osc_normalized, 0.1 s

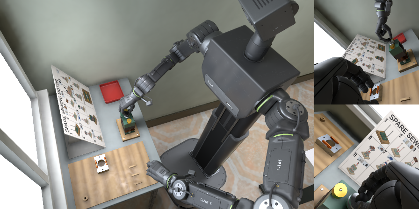R 390 -279 179, 0 0 -100, 98 -19 0, 9, tips 13 28 104, 20 50 105, 5 49 105, -8 34 53, -17 33 47. L 441 65 256, 7 -29 -96, -24 92 -29, 19, tips 12 -24 104, 20 -55 105, 5 -55 105, -8 -34 56, -18 -33 50. Base. Camera 661 303 1220, -34 -44 -83, -85 52 8

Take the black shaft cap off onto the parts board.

[0.001, -0.003, 0.010, 0.000, 0.000, 0.000, 1.00, 0.000, 0.000, 0.000, 0.000, 0.000, 0.000, 0.000, 0.000, 0.000, 0.000, 0.000, 0.000, -0.003, -0.005, -0.007, 0.000, 0.000, 0.000, 0.000, 0.000, 0.000, 0.52, 0.000, 0.000, 0.000, 0.000, 0.000, 0.000, 0.000, 0.000, 0.000, 0.000, 0.000, 0.000, 0.000, 0.000, 0.000, 0.000, 0.000, 0.000]
